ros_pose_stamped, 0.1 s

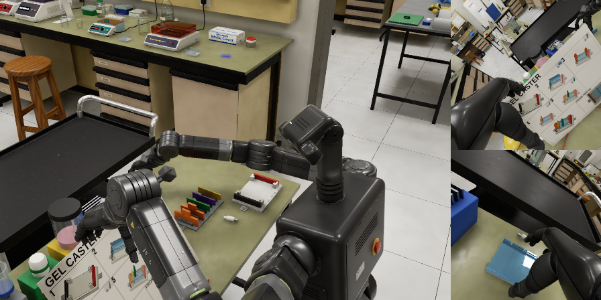R 731 17 54, -1 15 -99, 100 6 0, 91, tips 15 -6 124, 24 100 126, 6 100 125, -10 41 66, -21 39 59. L 340 438 334, 0 0 -100, -100 0 0, 96, tips 15 12 123, 21 -106 124, 4 -106 125, -13 -107 122, -28 -104 102. Base. Camera -233 829 975, 50 -68 -53, -80 -60 1
right_pose: {position: {x: 0.7308, y: 0.0168, z: 0.0545}, orientation: {x: -0.685, y: -0.725, z: -0.051, w: 0.054}}
right_gripper: {position: 0.0911}
right_thumb: {thumb_x: 0.0149, thumb_y: -0.0061, thumb_z: 0.1242}
right_index: {index_x: 0.0239, index_y: 0.1000, index_z: 0.1255}
right_middle: {middle_x: 0.0063, middle_y: 0.1001, middle_z: 0.1254}
right_ring: {ring_x: -0.0101, ring_y: 0.0406, ring_z: 0.0662}
right_little: {little_x: -0.0214, little_y: 0.0389, little_z: 0.0592}
left_pose: {position: {x: 0.3398, y: 0.4377, z: 0.3339}, orientation: {x: 0.708, y: -0.706, z: 0.001, w: 0.001}}
left_gripper: {position: 0.0960}
left_thumb: {thumb_x: 0.0150, thumb_y: 0.0120, thumb_z: 0.1231}
left_index: {index_x: 0.0211, index_y: -0.1056, index_z: 0.1242}
left_middle: {middle_x: 0.0040, middle_y: -0.1062, middle_z: 0.1253}
left_ring: {ring_x: -0.0126, ring_y: -0.1069, ring_z: 0.1215}
left_little: {little_x: -0.0281, little_y: -0.1044, little_z: 0.1022}
base: {forward: 0.0000, left: 0.0000, turn_left: 0.000}

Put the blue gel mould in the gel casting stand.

right_pose: {position: {x: 0.7316, y: 0.0168, z: 0.0501}, orientation: {x: -0.685, y: -0.725, z: -0.051, w: 0.054}}
right_gripper: {position: 0.0909}
right_thumb: {thumb_x: 0.0150, thumb_y: -0.0062, thumb_z: 0.1241}
right_index: {index_x: 0.0242, index_y: 0.0995, index_z: 0.1253}
right_middle: {middle_x: 0.0063, middle_y: 0.1001, middle_z: 0.1253}
right_ring: {ring_x: -0.0103, ring_y: 0.0402, ring_z: 0.0661}
right_little: {little_x: -0.0212, little_y: 0.0389, little_z: 0.0591}
left_pose: {position: {x: 0.3400, y: 0.4375, z: 0.3338}, orientation: {x: 0.708, y: -0.706, z: 0.001, w: 0.001}}
base: {forward: 0.0000, left: -0.0001, turn_left: 0.000}
